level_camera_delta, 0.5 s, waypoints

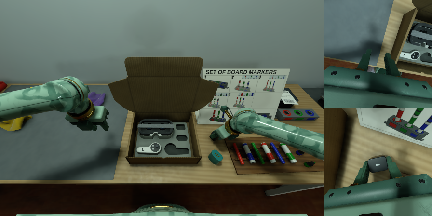R 276 588 320, -15 95 26, 87 0 50, 43. L -239 434 264, 0 99 13, 100 0 1, 35. Base. Head 0 50. Camera 624, 0 77 64, 100 0 0

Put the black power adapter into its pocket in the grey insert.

R499441500500500500490 L500500500 B500500500
